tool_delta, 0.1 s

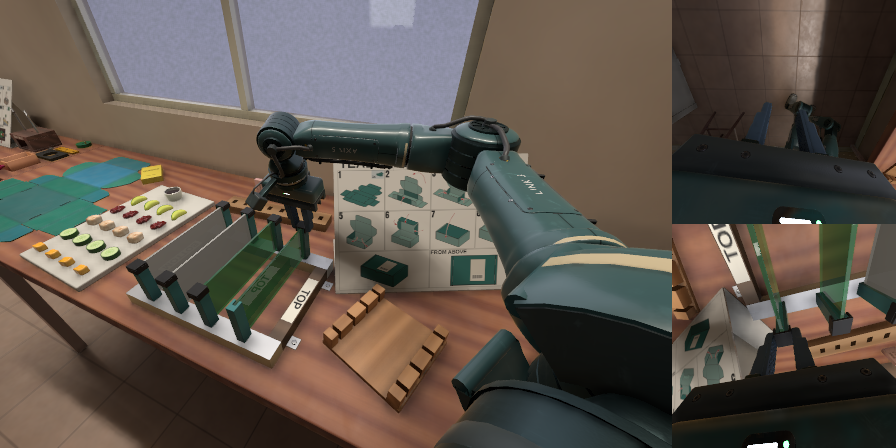R -73 357 489, 8 98 19, -92 0 40, 23. L -522 268 -86, 0 100 0, 59 0 81, 35. Base. Camera 486, 0 59 81, 100 0 0

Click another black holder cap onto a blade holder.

R501500503500500500512 L500500500 B500500500
